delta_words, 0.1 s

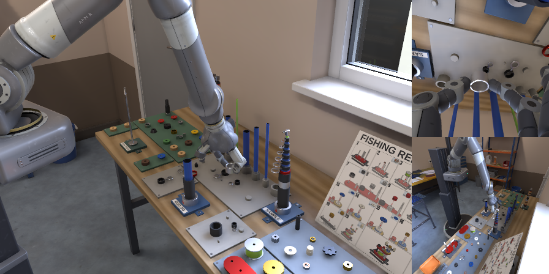R 48 648 1043, 23 94 26, -68 -4 74, 27, tips 0 -28 176, 30 105 172, 0 23 178, -30 104 173. Base. Camera 763, -2 46 89, 100 4 0

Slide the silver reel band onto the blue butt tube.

R left 46 up 38 near 15 tipaway 0 close 15t500510497i500496502m500486495r500504497 B500500500
